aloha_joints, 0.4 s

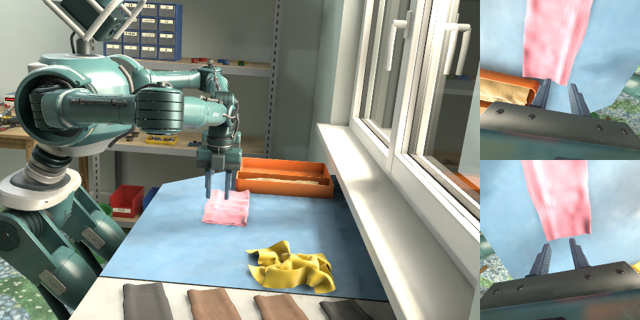R joints 99 32 -103 110 94 -79 -14, 407 -91 820, 1 0 -100, 100 2 1, 36. L joints 94 37 -97 115 90 -84 -10, 391 111 817, 1 0 -100, -100 -2 -1, 36. Torso joints 267. Base. Camera 520 -1227 1242, -5 96 -28, 100 7 6
[1.633, 0.643, -1.698, 2.015, 1.569, -1.467, -0.179, 0.32, 1.725, 0.554, -1.797, 1.923, 1.641, -1.385, -0.240, 0.33, 0.267, 0.000, 0.000, 0.000]

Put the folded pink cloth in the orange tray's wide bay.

[1.638, 0.643, -1.708, 2.042, 1.560, -1.455, 0.017, 0.36, 1.704, 0.520, -1.775, 1.813, 1.690, -1.415, -0.511, 0.36, 0.269, 0.000, 0.000, 0.000]
